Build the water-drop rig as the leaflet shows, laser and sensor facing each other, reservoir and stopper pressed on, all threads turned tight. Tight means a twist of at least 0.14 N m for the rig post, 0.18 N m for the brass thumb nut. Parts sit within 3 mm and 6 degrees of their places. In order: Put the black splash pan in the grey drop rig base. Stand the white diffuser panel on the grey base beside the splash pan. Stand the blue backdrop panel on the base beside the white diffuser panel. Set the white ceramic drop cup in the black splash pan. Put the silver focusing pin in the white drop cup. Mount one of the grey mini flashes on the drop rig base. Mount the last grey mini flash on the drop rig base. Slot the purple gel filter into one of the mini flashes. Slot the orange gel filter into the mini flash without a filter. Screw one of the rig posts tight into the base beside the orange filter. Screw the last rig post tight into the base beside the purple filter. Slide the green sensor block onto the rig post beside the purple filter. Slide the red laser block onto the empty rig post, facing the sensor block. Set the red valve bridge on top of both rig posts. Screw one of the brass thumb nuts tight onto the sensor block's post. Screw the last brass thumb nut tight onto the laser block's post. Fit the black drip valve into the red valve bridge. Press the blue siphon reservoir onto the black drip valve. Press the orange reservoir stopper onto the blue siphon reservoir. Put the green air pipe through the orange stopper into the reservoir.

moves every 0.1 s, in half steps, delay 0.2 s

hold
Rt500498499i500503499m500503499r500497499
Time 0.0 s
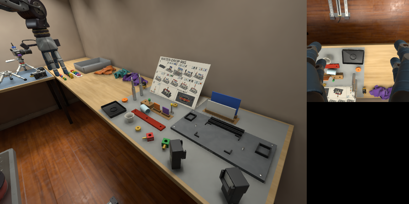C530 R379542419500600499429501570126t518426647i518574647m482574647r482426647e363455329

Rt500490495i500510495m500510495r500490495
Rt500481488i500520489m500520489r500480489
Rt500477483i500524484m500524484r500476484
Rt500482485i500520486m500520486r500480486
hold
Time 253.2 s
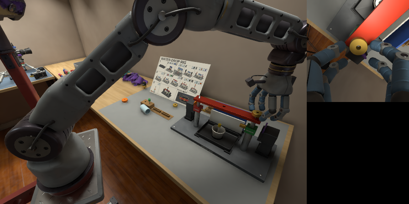C530 R597574357500600500478500598042t519471647i518529647m482529647r482471647e505493341

R488500514500378500500t500502500i500498500m500499500r500501500
R485500513500376500500t500506500i500495500m500496500r500504500
R484500510498380499500t500509500i500492500m500492500r500508500
R488500505498414499500t500511500i500490500m500489500r500511500
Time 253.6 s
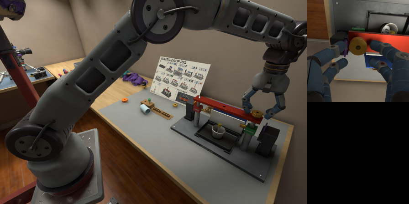C530 R595574360500600500410500544038t519473647i518528647m482528647r482472647e504492342

R495500502500458500500t500506500i500489500m500488500r500511500
Rt500507497i500491497m500493498r500507498
R500500500500498500500t500515493i500479490m500484492r500516492
Rt500523488i500468483m500476486r500524486
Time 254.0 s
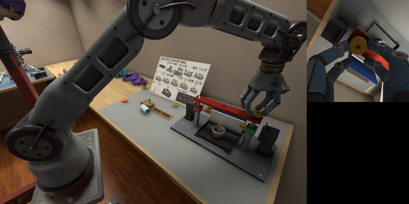C530 R593574361500600500400500506027t519479648i518522648m482516646r482484646e502490342

Ri500468484
Rt500524489i500466484m500485493r500515493
hold
hold
R500496500
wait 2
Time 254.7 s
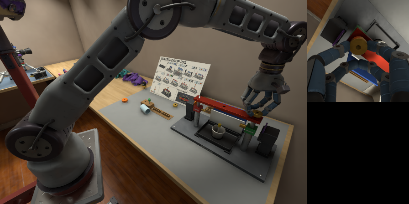C530 R593574361500600500400500505025t519481646i518522646m482505641r482495641e502490342

R506496496500550500500
R514496494500600500500
R516498490502622501500
R513498487502624501500
R509496482500624500500
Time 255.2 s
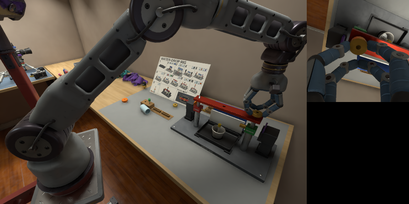C530 R595574360500600500418500558025t519481646i518522646m482505641r482495641e504492342

R507496481499624502500
R503498481502624501500
R498498481502624501500
R494496481502624501500
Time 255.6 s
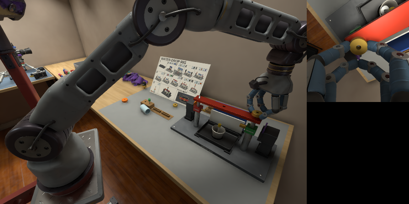C530 R597574356500600500495500600025t519481646i518522646m482505641r482495641e505493340

R490496484501624503500
R487498487502624501500
R483498489500624500500
R481496493502624501500
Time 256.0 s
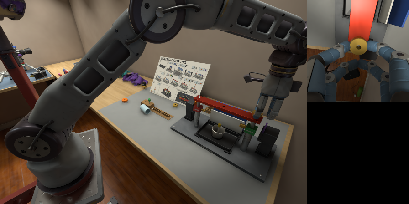C530 R595574353500600500575500567025t519481646i518522647m482505641r482495641e503491338

R481496497502624501500
R481498502502624501500t499523490i500465483r500515492
R482496504502624501500
R485496508502626501500
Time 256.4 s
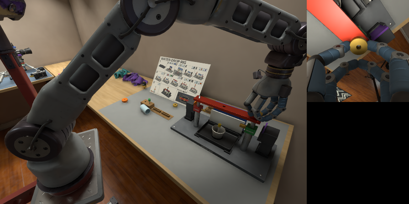C530 R591574352500600500599500483025t519481646i518522647m482505641r482495641e500487338

R487498512502626501500
R488498514502624501500
R492498516502624501500
R497496519502624501500
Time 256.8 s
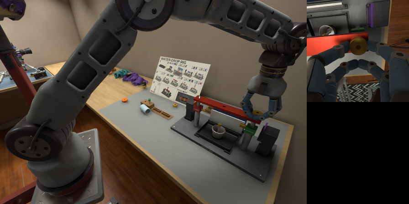C530 R588574355500600500548500412025t518481646i518522646m482505641r482495641e499485339

R502496519500624500500
R504498518500624500500
R508498515501624498500t501518493i500473489m500489495r500511495
R512498513501624498500t500506498i500490497m500496498r500504498
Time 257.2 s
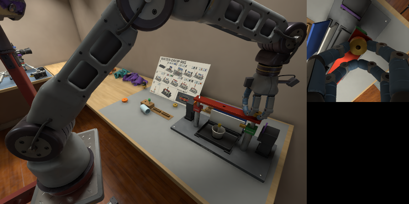C530 R589574359500600500462500408025t518481646i518521646m482505641r482495641e499486341

R515498510502616501500t500499500i500501500m500501500r500499500
R511498505502576501500
R504498502500530500500
Rt500499500i500500499m500501500r500499500
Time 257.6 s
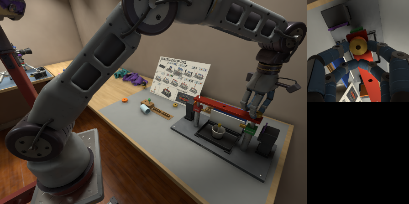C530 R591574361500600501408500460029t518479647i518524647m482507641r482493641e501488342

Rt500498500i500502500m500502500r500498500
Rt500493499i500506499m500511502r500489502
Rt500491500i500508500m500517504r500483504
R500502500t501494500i500506500m500517504r500483504
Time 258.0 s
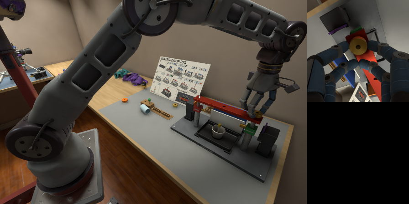C530 R591574361500600500408500462034t518476647i518526647m482510642r482490642e501488342

Rt501499500i500502500m500512503r500488503
R500502500i500499500m500507502r500493502
Rt500501500i500498500r500496501
hold
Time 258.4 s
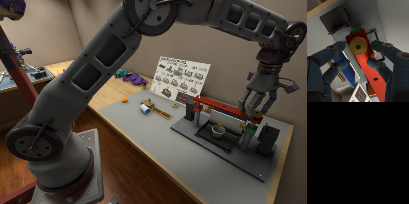C530 R591574361500600500408500462044t519471647i518531646m482527646r482474646e501488342

Rm500501500
R496500498500474500500m500501500
R489500495500426500500
R485500490498392499500
R487500487498380499500
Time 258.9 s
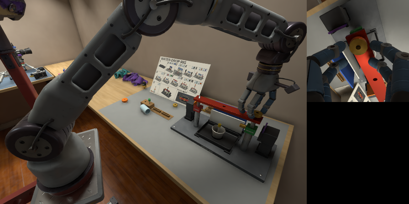C530 R591574361500600500414500449042t518471647i518529646m482529647r482472646e500488342

R492500485498376499500
R496500482500376500500
R498500481500376500500
R501500480498376499500
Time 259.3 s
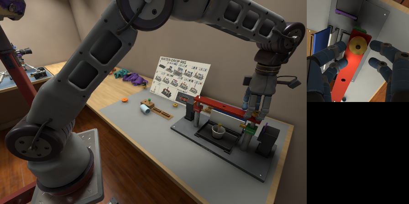C530 R588574358500600500483500401042t518471647i518529646m482529647r482472646e498485340

R506500483498376499500
R510498485498378499500
R513500487500378500500
R516500490500376500500
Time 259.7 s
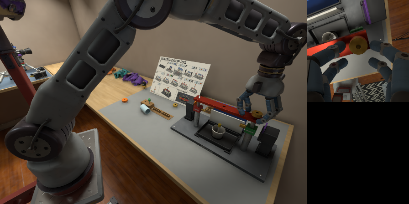C530 R589574354500600500566500425042t518471647i518529646m482529647r482472646e499486338

R519502494498376499500
R519500498498376499500
R517500502498378499500
R517500506498378499500
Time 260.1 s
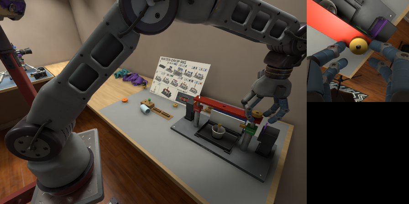C530 R592574352500600500600500505042t518471647i518529646m482529647r482472646e502489338

R516500513498376499500
R513500513500376500500
R510500516500376500500
R505500516498378499500
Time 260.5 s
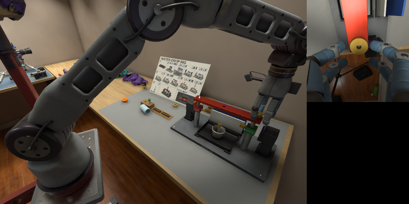C530 R596574354500600500559500581042t518471647i518529646m482529647r482472646e504492339

R502500519498378499500
R497500519498376499500
R493500519498376499500
R489498517498376499500
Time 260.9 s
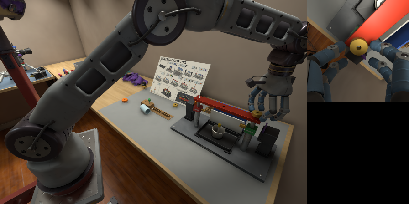C530 R597574357500600500475500597042t518471647i518529646m482529647r482472646e505493341

R487500512500378500500t500504500i500497500m500496500r500503500
R487500509500378500500t500507500i500493500m500493500r500507500
R487500507500402500500t500510500i500490500m500490500r500510500
R491500504500446500500t500511500i500489500m500489500r500512500
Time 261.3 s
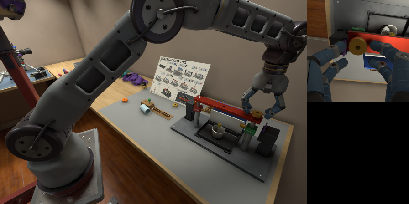C530 R595574360500600500409500541039t518473647i518528646m482527647r482473646e503491342

R497500501500480500500t500502499i500497499m500497499r500503499
Rt500509496i500486495m500488495r500512495
Rt500517491i500474488m500478489r500521489
Rt500522490i500468485m500474486r500526487
